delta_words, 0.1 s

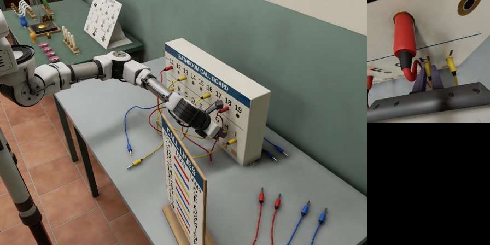R 123 784 965, 58 73 37, 54 0 -84, 14. Base. Camera 885, -1 60 80, 100 2 0

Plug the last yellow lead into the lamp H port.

R open 18 B500500500
